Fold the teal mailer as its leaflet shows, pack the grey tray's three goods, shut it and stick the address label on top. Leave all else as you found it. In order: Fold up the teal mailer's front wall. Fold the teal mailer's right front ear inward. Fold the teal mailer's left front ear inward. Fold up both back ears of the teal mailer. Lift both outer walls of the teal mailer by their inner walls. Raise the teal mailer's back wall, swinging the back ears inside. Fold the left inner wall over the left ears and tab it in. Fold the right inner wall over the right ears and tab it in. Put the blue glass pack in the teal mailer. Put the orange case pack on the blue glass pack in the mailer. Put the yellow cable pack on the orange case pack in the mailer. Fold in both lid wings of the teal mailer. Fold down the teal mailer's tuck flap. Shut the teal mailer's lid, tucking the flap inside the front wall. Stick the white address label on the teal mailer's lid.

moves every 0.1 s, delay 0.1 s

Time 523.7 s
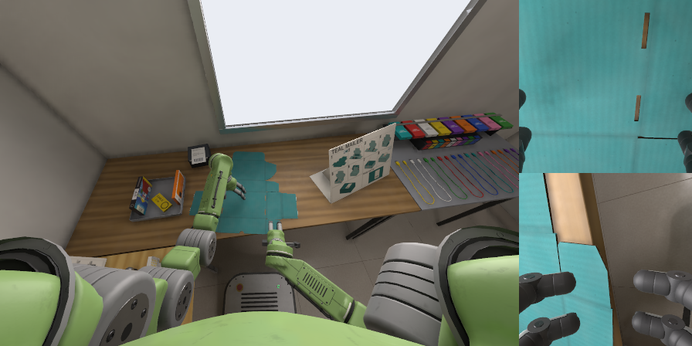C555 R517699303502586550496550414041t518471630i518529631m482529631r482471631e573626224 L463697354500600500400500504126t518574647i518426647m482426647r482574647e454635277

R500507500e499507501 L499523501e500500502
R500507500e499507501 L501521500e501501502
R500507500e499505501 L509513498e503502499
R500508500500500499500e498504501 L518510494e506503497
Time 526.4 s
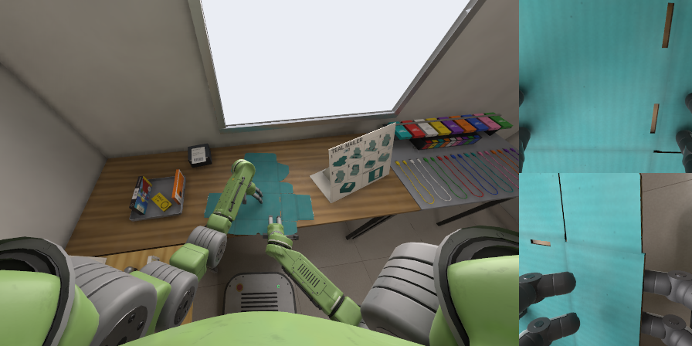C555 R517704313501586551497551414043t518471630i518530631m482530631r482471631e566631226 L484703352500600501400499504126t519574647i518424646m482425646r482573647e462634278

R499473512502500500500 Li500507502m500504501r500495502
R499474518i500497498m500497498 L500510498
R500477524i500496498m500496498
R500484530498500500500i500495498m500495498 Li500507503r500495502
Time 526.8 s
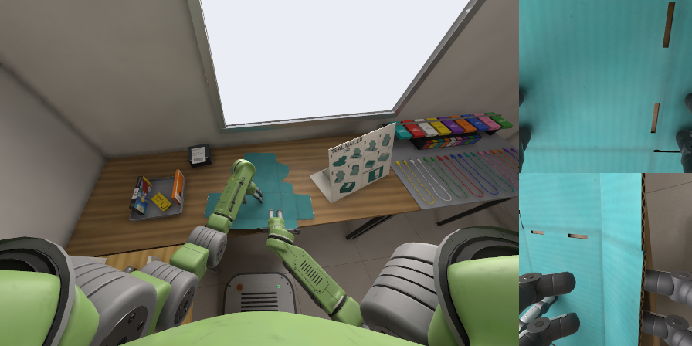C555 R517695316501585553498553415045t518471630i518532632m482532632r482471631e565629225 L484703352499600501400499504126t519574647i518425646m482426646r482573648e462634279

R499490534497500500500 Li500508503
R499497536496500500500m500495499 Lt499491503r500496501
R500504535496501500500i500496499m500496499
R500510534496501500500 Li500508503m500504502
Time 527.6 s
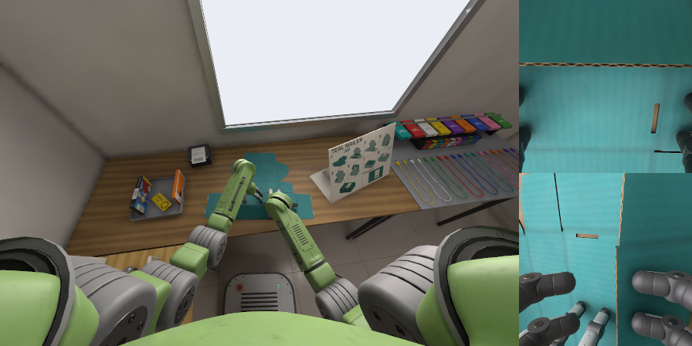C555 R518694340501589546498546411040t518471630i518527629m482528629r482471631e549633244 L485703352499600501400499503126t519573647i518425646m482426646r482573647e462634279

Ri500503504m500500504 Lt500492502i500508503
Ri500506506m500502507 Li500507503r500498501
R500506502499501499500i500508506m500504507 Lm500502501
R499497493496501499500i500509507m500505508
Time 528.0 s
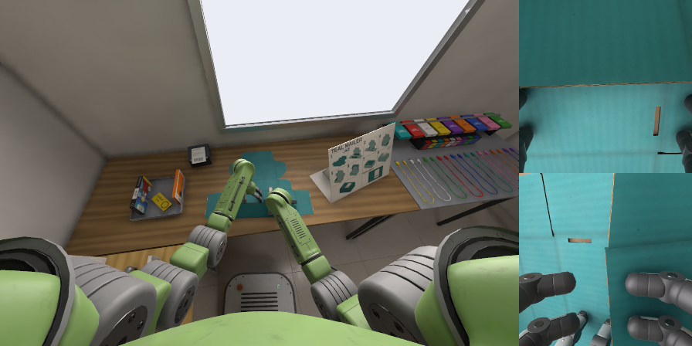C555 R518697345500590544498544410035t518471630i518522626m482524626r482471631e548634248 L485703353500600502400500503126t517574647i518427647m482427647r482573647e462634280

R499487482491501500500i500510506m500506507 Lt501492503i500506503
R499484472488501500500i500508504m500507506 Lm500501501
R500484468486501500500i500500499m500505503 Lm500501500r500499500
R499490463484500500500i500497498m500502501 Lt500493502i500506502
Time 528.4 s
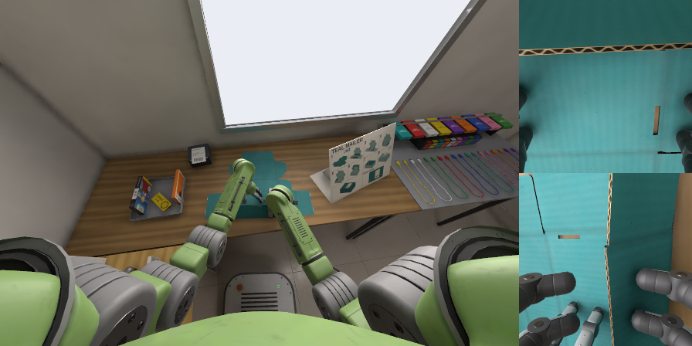C555 R518692338500594535497535406045t518471630i518532633m482530633r482471631e549631246 L485703352500600501400500504126t518573647i518427647m482427647r482573647e462634278

R502493463484500500500i500497497m500500499 L499508494t500494502
R517494468485500500500m500498497 L498498487m500501500
R532492473486500500500i500499499m500497496 L497487478t501494502r500500501
R536494469489500500500 L495486468500500500500t501497501i500504501m500499500r500501500
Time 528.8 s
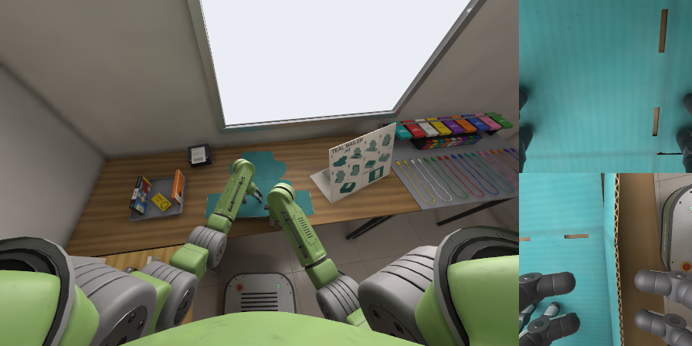C555 R520689323500599515497515401042t518471630i518529631m482531633r482471631e550627242 L484703350500600501400500504126t518570648i518428648m482427647r482573647e461634276

R533497461493500499500 L494492461t500504499i500498499
R529501456495500499500 L493502459t500506498i500495498
R526504457496500499500e506502463 L494506466499499500500i500495498e494503481
R524512462497500500500 L496512480t500503499
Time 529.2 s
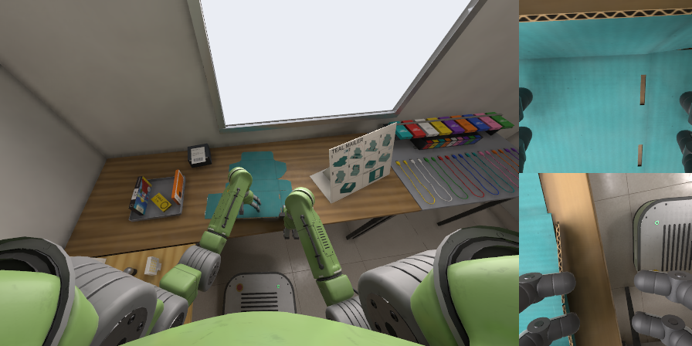C555 R534687309500600504497504400042t518471630i518529630m482528630r482471631e552624231 L482700336500600501400500503126t519571648i518430648m482426647r482573647e457638262

R523518470497500500500 L498515493
R515514482 L500512498i500499500
hold
R500501499500500499500
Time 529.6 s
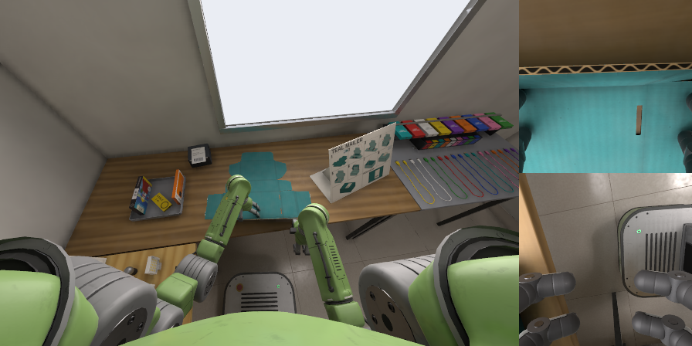C555 R542693296499600500497500400042t518471630i518529630m482528630r482471631e552625220 L481703332500600500400500502126t519575646i518426647m482426647r482574647e456639259

hold
Lt499499500
R500503502
R504516505500498500500e497512505 Lt499498500e500500500
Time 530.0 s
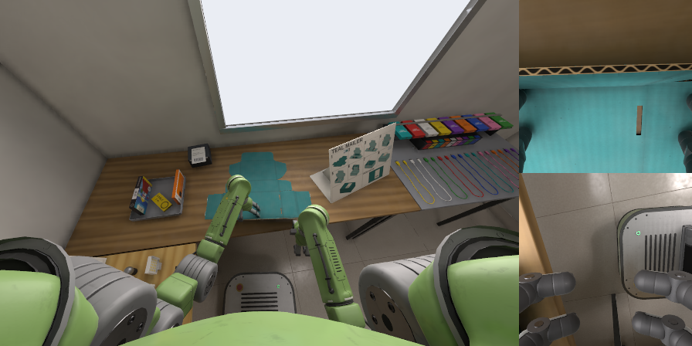C555 R542693296500600500497500400042t518471630i518529630m482528630r482471631e552625220 L481703332500600500400500503126t519575646i518426647m482426647r482574647e456639259

R507530511500496500500e495519510 Le500499500
R507530521500495500500 Lt500498501i500499499m500500499r500499500
R503521530
R499511538
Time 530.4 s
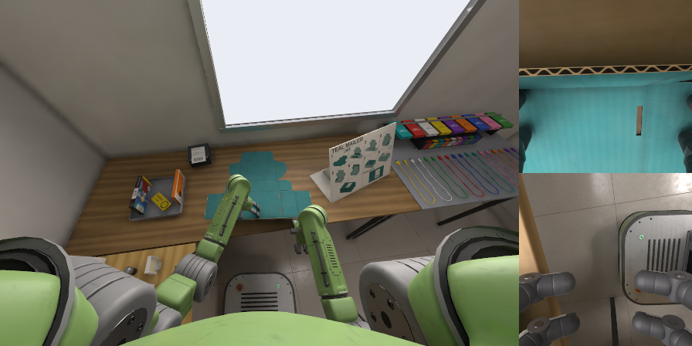C555 R545701301500600500502500400042t518471630i518529630m482528630r482471631e551630225 L481702332500600501400500502126t518575646i518426647m482426647r482574646e456637259

R494504541 L499505499i500499500
R488499542
R482497538 Lm500500501
R473497529500499500500 Lt499498501r500499501
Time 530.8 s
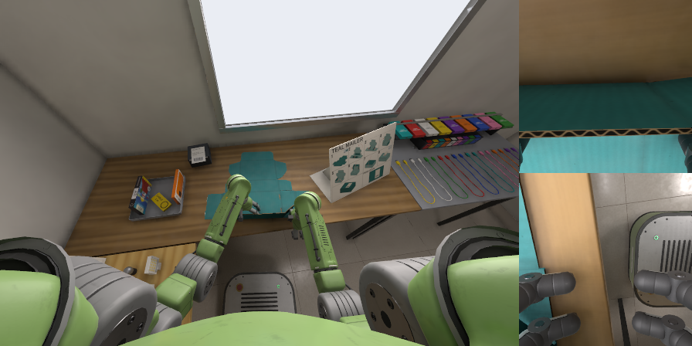C555 R543704316500600500503500400042t518471630i518529630m482528630r482472631e549633240 L481703332500600500400500502126t519575646i518426646m482425646r482574646e456637259

R465497518 Lm500501501
R461499503 L500505498500501500500t499497501
R462499493
R475500490
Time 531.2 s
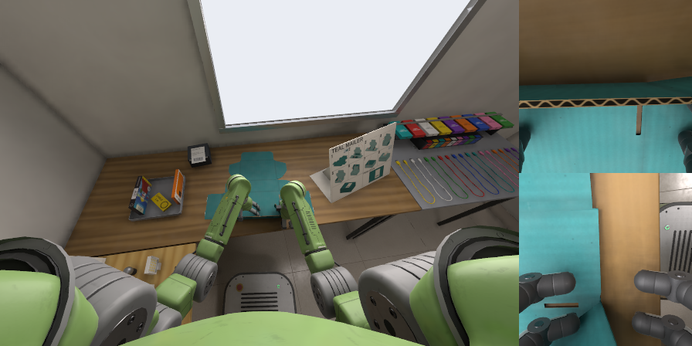C555 R530703325500600500503500400042t518471630i518529630m482528630r482471631e547633250 L481703332500600500400500502126t518574646i518426646m482425646r482574647e456637259

Rr500501499 Lt500497502m500501501
hold
R504500501 L500504499i500500501m500502501
R519496507 L501495501499497500500
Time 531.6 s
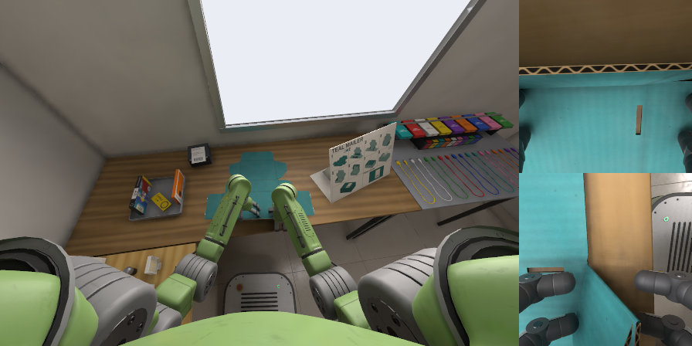C555 R524703322500600500503500400042t518471630i518529630m482528630r482470631e547633250 L481702332500600501400500502126t519574647i518425646m482425647r482574647e456637259

R536489512 L502484503500494500500i500501500r500498500
R541477511r500501500 L503469505t500499500i500501500m500501500r500499500
R536469504 L502461503t500502499m500500499r500501500
R521476500 L500471501
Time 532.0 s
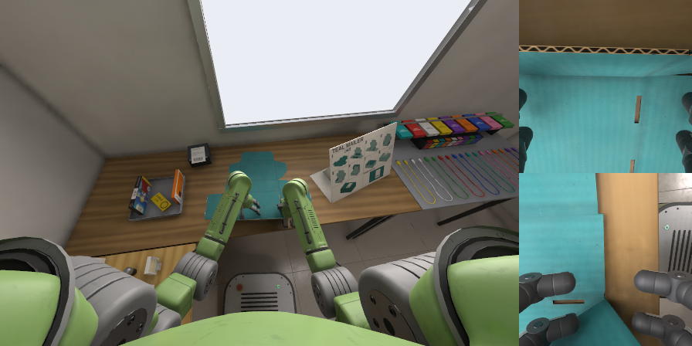C555 R535699325499600500504500400042t518471630i518529630m482528630r482471630e548632249 L482696332500600500400500497126t518572648i518427647m482427647r482572647e457636259

R508490498 L499488499m500499500r500501500
Lt500501499m500499500
hold
hold
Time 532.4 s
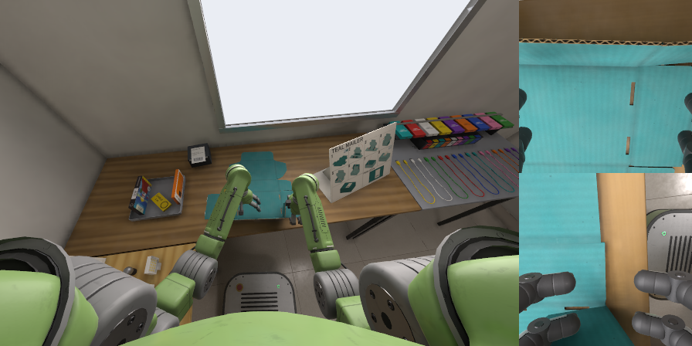C555 R540693326500600500504500400042t518471630i518529630m482528630r482472630e549631249 L482689333500600501400500497126t518574647i518426647m482426647r482574647e457634261

hold
hold
R499499498
hold
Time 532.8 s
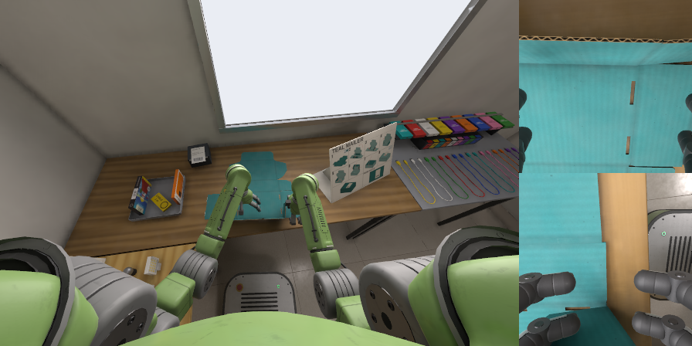C555 R540693326500600500504500400042t518471630i518529630m482528630r482472630e549631249 L482689333500600500400500497126t518574646i518426647m482426647r482574647e457634260

hold
hold
R496489502 L500486496t500494500i500505500m500506500r500494500e500499500
R492479506 L499474492500502500500t500488500i500511500m500511500r500489500e499497498
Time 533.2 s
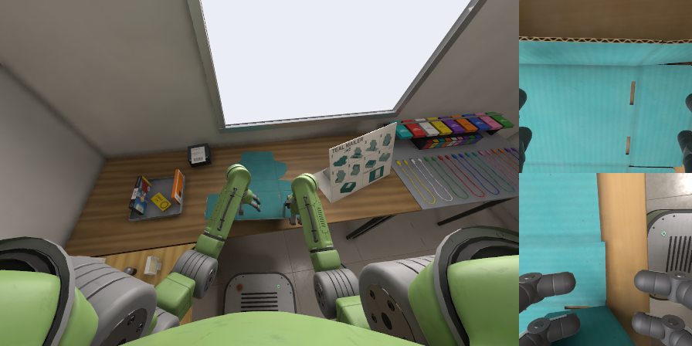C555 R540693326500600500504500400042t518471630i518529630m482528630r482472630e549631249 L482689333500600500400500497126t518574646i518427647m482427647r482574647e457634260

R488474509 L494474487500510500500t500488500i500511499m500511499r500489499
R486478510 L490485482499517500500t500491500i500510499m500511499r500490499
R481484513 L487493479499521500500t500494500i500510500m500511500r500489500
R478491515 L487497479500521500500t500495500i500512500m500513500r500488500
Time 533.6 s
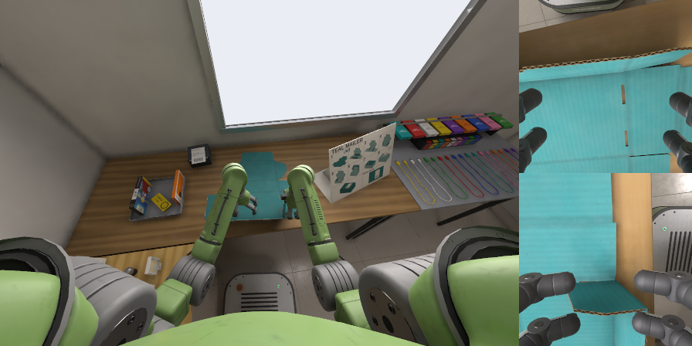C555 R535684330500600500504500400042t518471630i518529630m482528630r482472630e548628253 L479681327500600500401500513103t518559647i518441647m482442646r482559647e455634257

R476497516 L487499479500522500500t500495500i500512500m500513500r500488500
R476501516 L487500480499522500500t500493500i500511498m500512495r500489497
R476503517 L487500480499522500500t500492500i500512492m500512490r500488492
R477504517 L487501480500521500500t500492500i500512487m500513485r500487486
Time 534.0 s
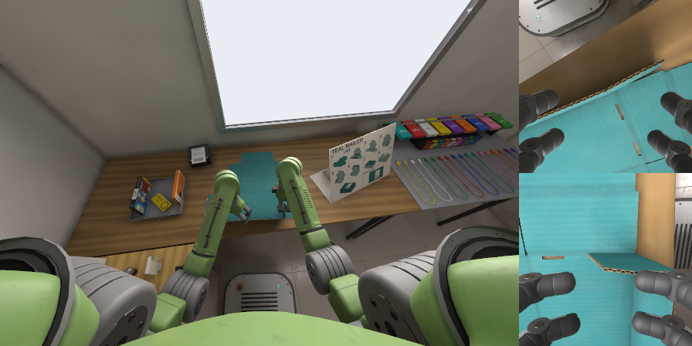C555 R525683337500600499504499400042t518471630i518529630m482528630r482472630e545626261 L474681319500600500410500543080t518552647i518456646m482458644r482544645e453635248

R479507517 L488502480500521500500t500491497i500512487m500511489r500488487
R480510516 L489503481500521500500t500491493i500504493m500504494r500496493
R483516513 L489504482500522501500t500491489i500503496m500502498r500497497
R488522509 L490506483500522501500t500489487i500503498r500498499
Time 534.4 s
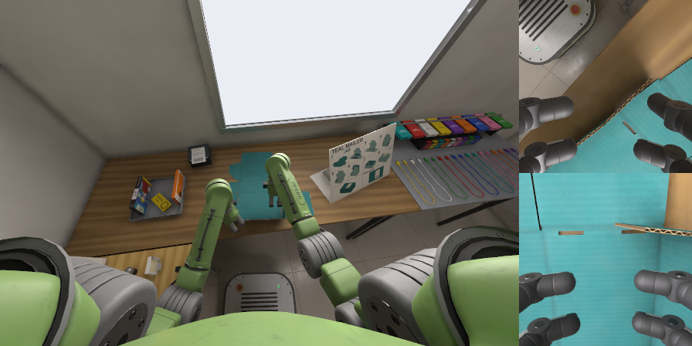C555 R517687344500600499504499400042t518471630i518529630m482528630r482472630e541626270 L469682312501600500427500569055t518540642i518468632m482470631r482531632e450637240

R493526504 L491508485500522500500t500490495m500505499r500497499
R496527501 L491510485500521500500t500491500i500514494m500515494r500486494
R497526499 L491510485500521500500t500503501i500501500m500500501r500499500
R498522500 L491510486500522500500t500502496m500495502
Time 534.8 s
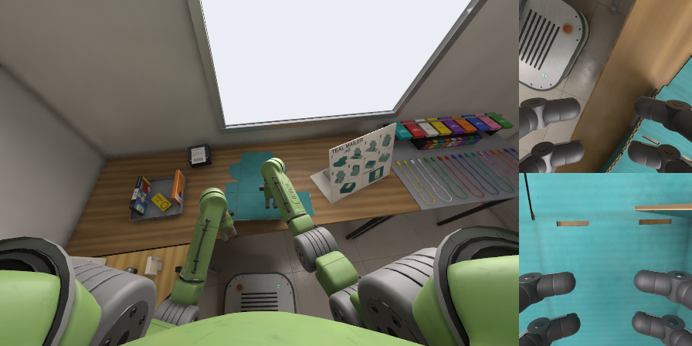C555 R514697346500600499504499400042t518471630i518529630m482528630r482472630e539628274 L465685306500600500449500586039t518528634i518474629m482476629r482526629e449638232

R498518500 L491510486500522500500t500500496
R499516499 L491510486500522501500i500497501r500503501
R500514499 L491509486500522501500m500499500
R501512499 L492509487500520500500
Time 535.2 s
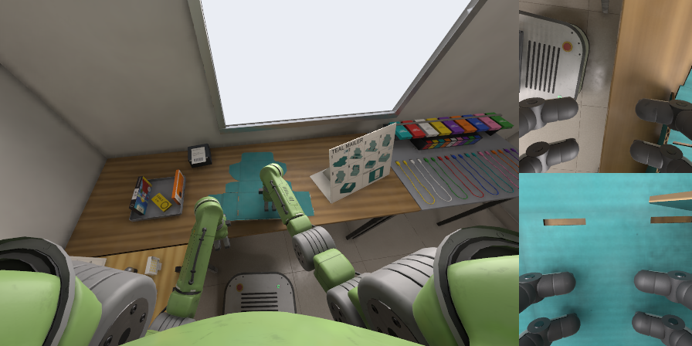C555 R513706346500600500504500400042t518471630i518529630m482528630r482472630e538629275 L461689300500600500481500598041t518529631i518472630m482471631r482528631e448639226

R501507499 L495506491500513500500
R501506498m500500501r500499501
Rt500500501i500500501
hold
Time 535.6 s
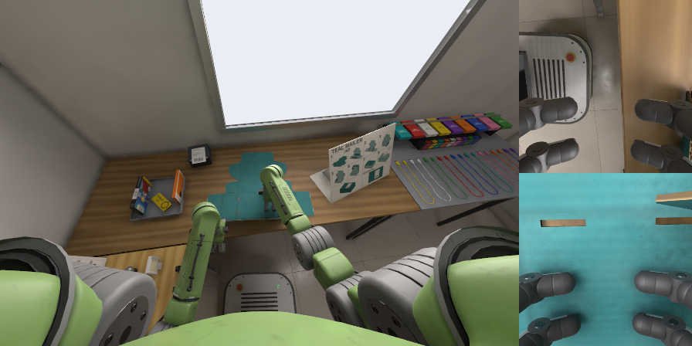C555 R513707347500600500504500400042t518471630i518529629m482529630r482472630e538630276 L459692298500600500497500600041t518529631i518472631m482471631r482528631e448640223

Ri500500502m500500502r500498502
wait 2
L501500501
Rm500500502
Rt500500501i500500502r500497502
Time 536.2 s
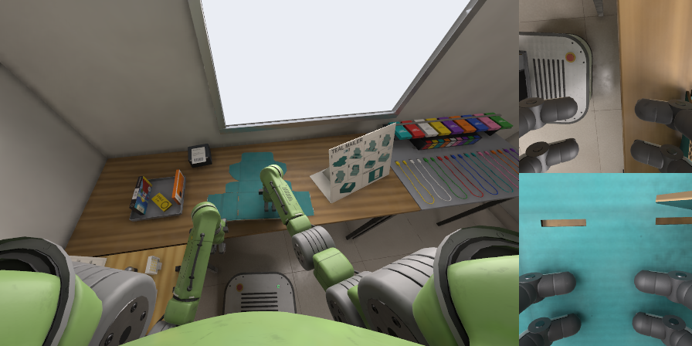C555 R513707347500600500504500400042t518471630i518529630m482529630r482472630e538630276 L459692298500600500497500600041t518529631i518472631m482471631r482528631e448640223

hold
hold
L500517499
L500533499
Ri500500502m500501502r500496502 L500536508
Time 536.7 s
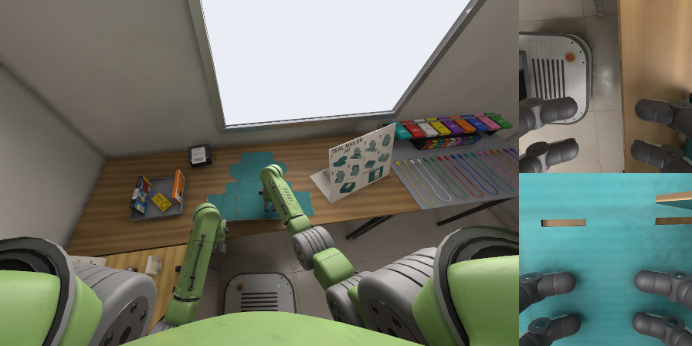C555 R513707347500600500504500400042t518471631i518529630m482529630r482472630e538630276 L459696298500600500497500600041t518529631i518471631m482471631r482528631e447640223

L501526520
L502514533
Ri500500502 L503505540
Rm500501502 L508499543
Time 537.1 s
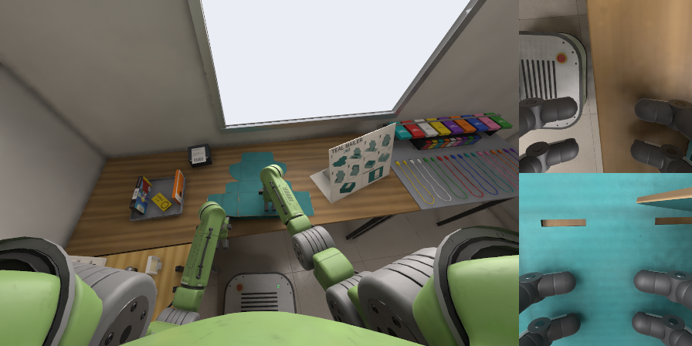C555 R513707347500600500504500400041t518471631i518529630m482528630r482472631e538630276 L460705307500600500497500600041t518529631i518471631m482471631r482528631e449643229

L514497541
Rm500502502 L525496532
L534497521r500502500
L540499506
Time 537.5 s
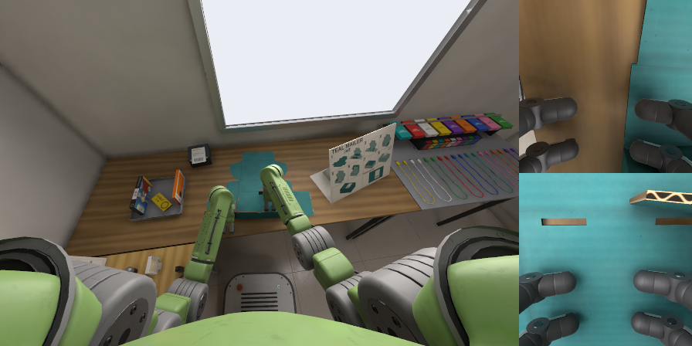C555 R513707347500600500504500400041t518471631i518528631m482528631r482471631e538630276 L467705321500600500496500600041t518529631i518471631m482471631r482528631e451644245

Rt500499500i500501502m500503502 L540499496
L526500492
hold
Lr500498500
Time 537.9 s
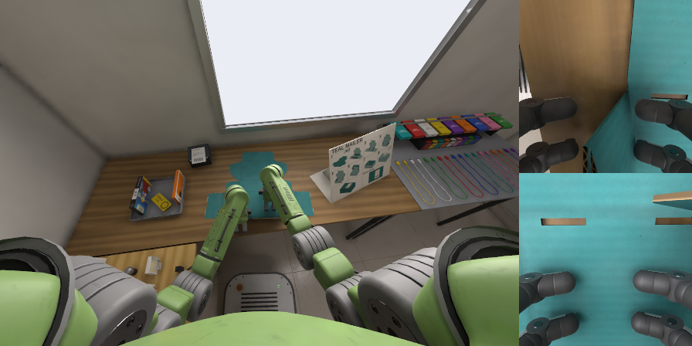C555 R513707347500600500504500400041t518471631i518528631m482528631r482471631e538630276 L480704321499600500497500600041t518529631i518471631m482471631r482530631e453643249

Rt500500499i500502502m500504502 L496499501
L480495506e498503500
Rr500498502 L463489509r500498499e497502501
L458478507e496500499
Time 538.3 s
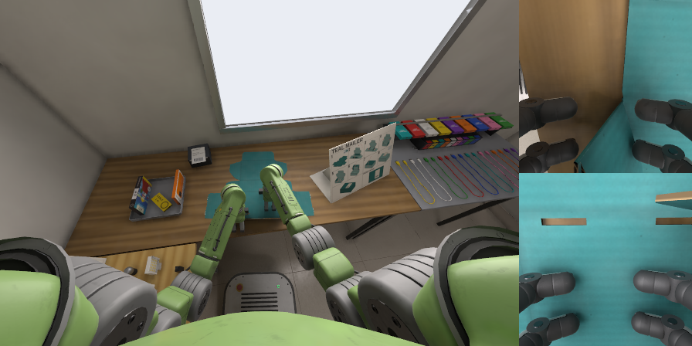C555 R513706347500600500504500400041t518471630i518528630m482528630r482471631e538629276 L475702322500600500497500600041t518529631i518471631m482471631r482529631e453643249

R501503497500501499500m500504502 L463468504500498500500e497497500
R503487501500503500500 L472470506500489500500
R505470507500507500500t500500501i500502502m500504502 L478479510500478501500r500500501
R508467518500517500500i500501500m500500499r500500499 L483485515499471501500
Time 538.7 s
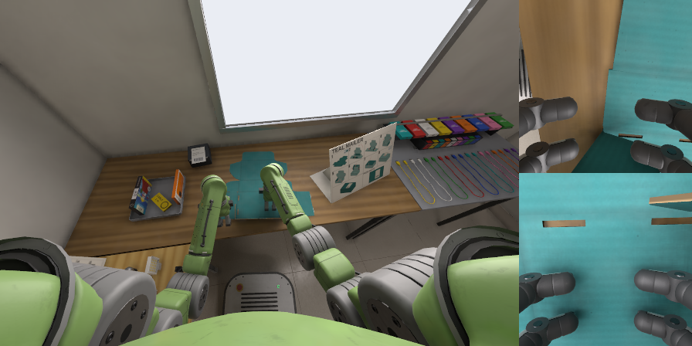C555 R514703348500600500501500400043t518471630i518530632m482531632r482469632e539629275 L461692325501600500487500599041t518529631i518471631m482471631r482528630e452642249

R511478524500526500500i500499498m500498498r500502498 L486488518499470500500
R513488528500532500500 L490493522499470499500
R513491528500533500500 L495499527499471498500
R514493525499533500500m500499500 L500503531498471497500
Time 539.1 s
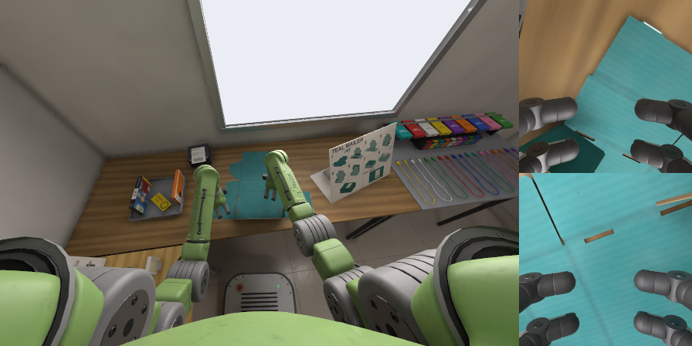C555 R518695358500600500464500407042t518471631i518529631m482530631r482471631e538624282 L455688333502600499447502585041t518529631i518471631m482471631r482528631e451640256

R517495521499532501500 L502506533498471497500
R521498515499532503500 L503507533498471497500
R523499511499532504500 L503506533499471497500
R525501508498532505500 L504506533499471497500
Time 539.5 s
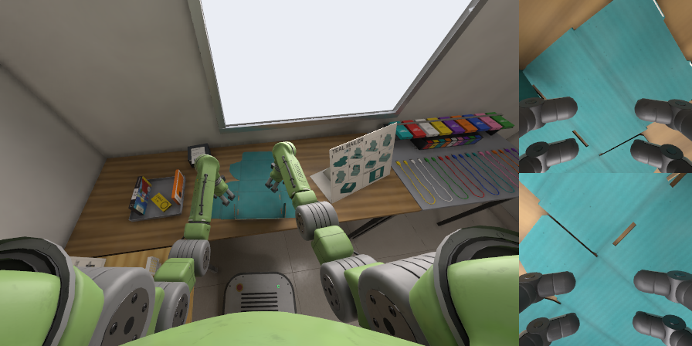C555 R525694365497600499426496433042t518471631i518529630m482529631r482471630e540619290 L456691346507600497417508556041t518529631i518471631m482471631r482528631e451636269

R526502507498532505500 L504506533499471497500
R527504506497532505500 L504507533499471496500
R526506506497531505500 L502509533499472496500
R524515506498526504500 L500519528499477497500
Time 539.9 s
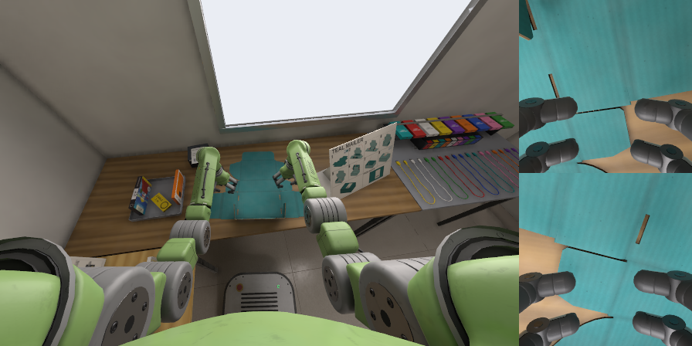C555 R536695369488599498404488473042t518471631i518529630m482529631r482471630e546617294 L458694361513599498402513517041t518529631i518471631m482471631r482528631e450631283

R520525505499520503500 L498526520500484498500
R512519503500511502500 L498520510501491499500
L499508503501497500500
hold
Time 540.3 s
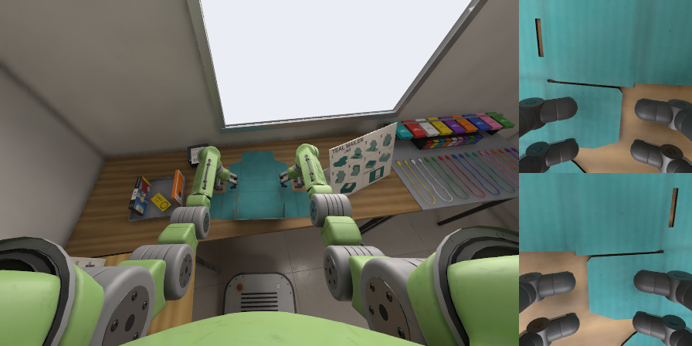C555 R542702371484599500401484497042t518471631i518529630m482529631r482471630e550617296 L457702368516599500401516496041t518529631i518471631m482471631r482528631e449627291

R499499497500500499500 L500499497
hold
hold
R499508500e500494507 L502509502e501488508
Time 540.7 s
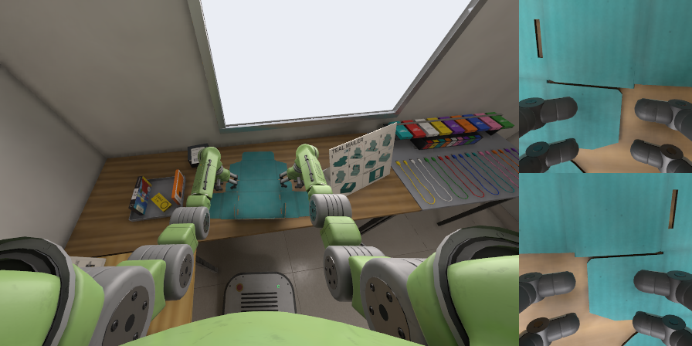C555 R543702371485599500401485497042t518471631i518529630m482529631r482471630e550618297 L458702368516599500401516497041t518529631i518471631m482471631r482528631e449627292

R497515500500501500500e499495509 L504516503500501500500e501487508
R494512499 L506513502
R492505498 L508505500
R491502498 L509502499r500501501
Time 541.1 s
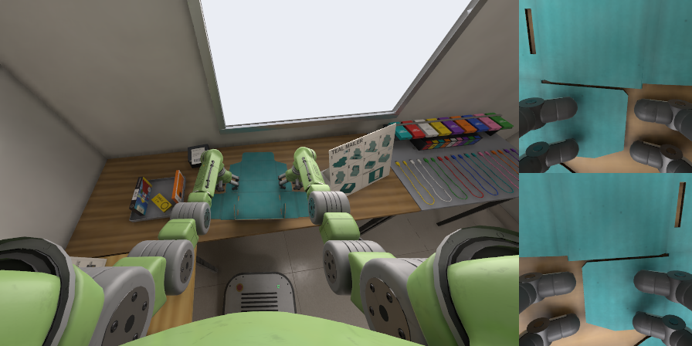C555 R541707371485599500401485498041t518471630i518529630m482529631r482471630e550617299 L459707370515599500401515498041t518528630i518471631m482471631r482528630e450625295

R492501498 L508501498t500501501
R494500498r500500501 L507501499r500501501
R495499498t500502500 L506500499
R495497498t500501500i500498499m500498499r500502499 L505497498
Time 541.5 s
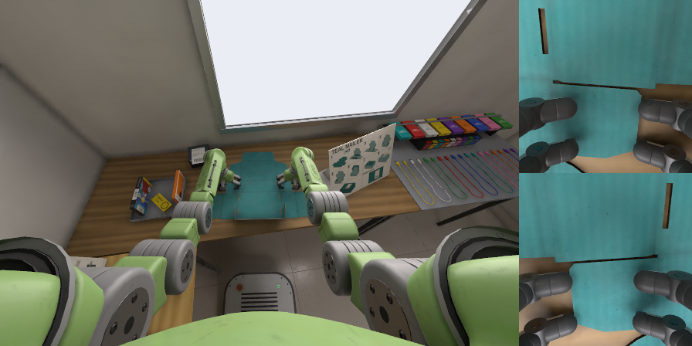C555 R539707371485599500401485498044t518468631i518529630m482529631r482469631e549617299 L461707370515599500401515498044t518532631i518471631m482471631r482531631e451625295

R495493498t500504499i500494498m500494498r500507497 L504493498i500505498m500505498r500494498
R494486499 L505486498t500496498i500506498m500506498r500492497
R492479499501500502500r500508498 L507479499501500498500t500495498
R488475498500500506500 L512475499501500494500
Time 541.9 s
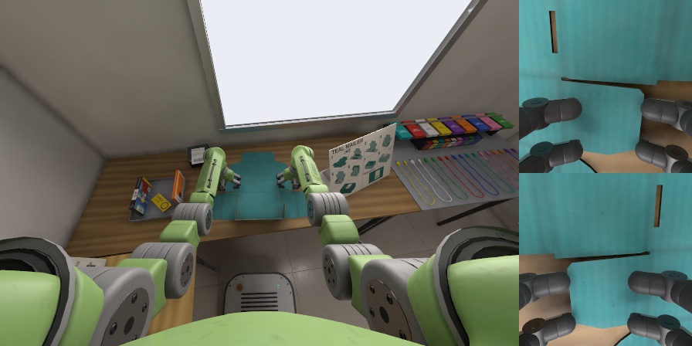C555 R538704371485599500401485498041t518467632i518524629m482524629r482468631e549617297 L462704369515599500401515498042t518533632i518476629m482476629r482532631e451625293

R484475497500500510500 L516475499500500491500
R480478497499500514500 L520478499500501486500
R478483497499500516500 L522482499500501483500r500493499
R477489497499500519500t500505499r500508499 L524488499500500481500t500495500r500493500
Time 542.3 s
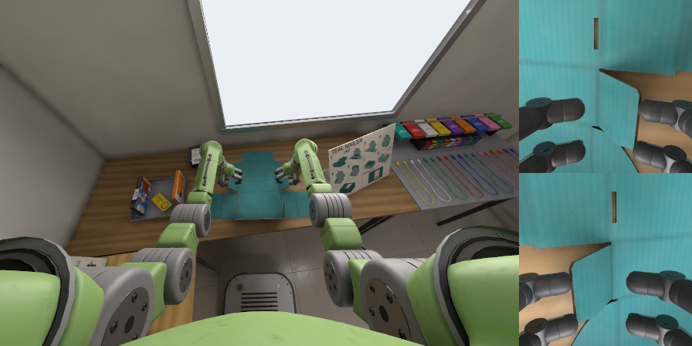C555 R532693372472596500404472498037t518470629i518523629m482523629r482471629e549615297 L467693371528596501404528498037t518530629i518477629m482477629r482529629e451625294

R476495497499500519500t500504500i500499500m500499500 L524494499500500481500i500501500m500501500r500494500
R475502497499500515500r500503501 L525502499500500485500t500499501i500500501m500500501r500498501
R475509497499500509500t500498502i500501500m500501500r500499502 L525509499500500491500t500502502i500498501m500498501r500501502
R477516497t500496502i500506502m500505502r500491505 L524516499t500503502i500495502m500495502r500509505
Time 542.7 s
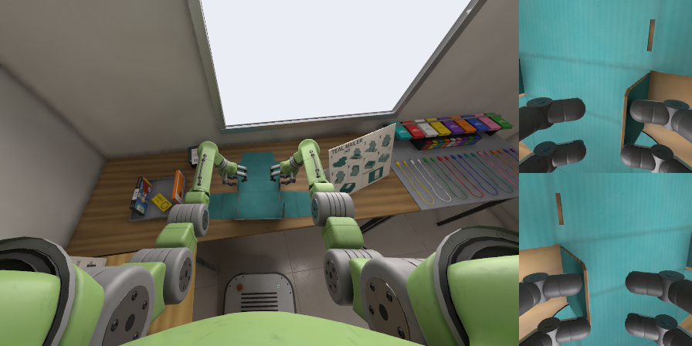C555 R524690372454589500411454499030t518476628i518522629m482523629r482480626e551614297 L476690371547588501412547498032t518525629i518478629m482477629r482520626e449624293

R480518499t500496502m500506502r500490504 L521518499500501498500t500503501i500494501m500494501r500509503
R482521497r500492503 L518521498r500508503
R484520497501500501500r500494501 L516520498m500498500
R490513498i500501500 L510513498
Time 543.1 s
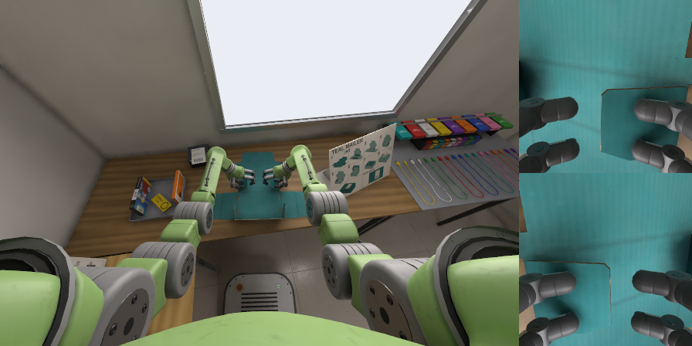C555 R514699370450587499413450499041t518471631i518528630m482528631r482470631e548616298 L486699370550587500413550498041t518528630i518472630m482472631r482530631e452625294

L504505499
Rr500499501
R501497499 L498497499r500499500
R509488499500500499500r500501500 L490488499500499501500
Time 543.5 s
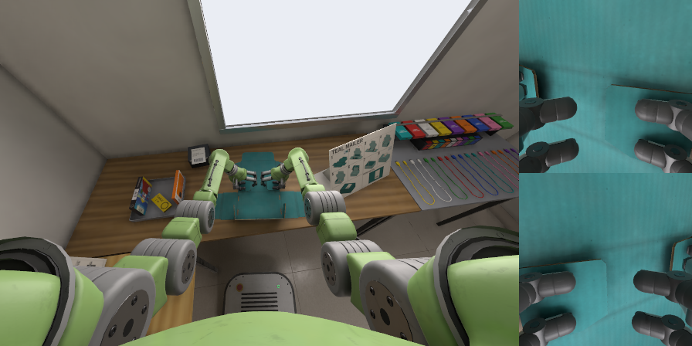C555 R513701370450587499413450498042t518471631i518528630m482528631r482468631e547617299 L488701370550587500413550499042t518529630i518471630m482471631r482531632e453624295

R519479499500500497500 L481479498500500502500
R529474499500500495500r500502500 L472474498500500504500r500499499
R535476497500500494500r500502500 L465476496500500507500
R540483491500499492500 L460483489500500508500r500498499e490505489
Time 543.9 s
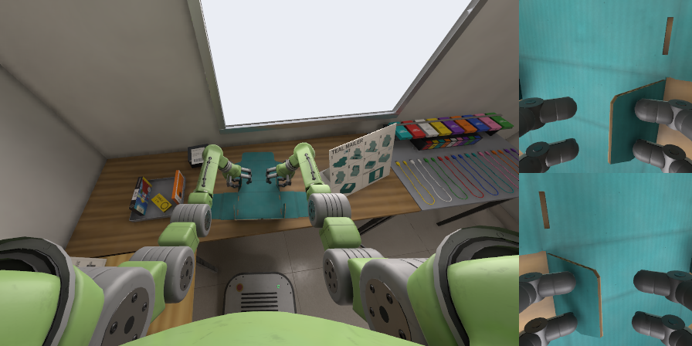C555 R521693370454589500411454499042t518471631i518528630m482528631r482469631e549616296 L479693370546589501411546498042t518529630i518471630m482471631r482530631e451625293

R543492483500500491500r500501499 L457491481500500509500r500499500e490509483
R545499476500500491500 L457498474499500509500e491512479
R543502472500500491500 L458502471499500509500
R542506471500499490500 L459507468499500510500
